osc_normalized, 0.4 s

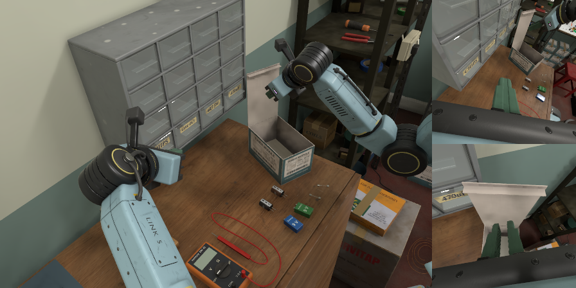R 569 -205 1049, 63 -29 -72, -20 -96 20, 13. L 560 184 1108, 25 -81 -53, -96 -30 0, 0. Camera 144 516 1573, 51 -56 -65, -77 -63 -7

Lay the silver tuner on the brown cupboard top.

[-0.169, 0.071, -0.208, 0.248, 0.299, -0.157, 0.76, 0.000, 0.000, 0.000, 0.000, 0.000, 0.000, 1.00]
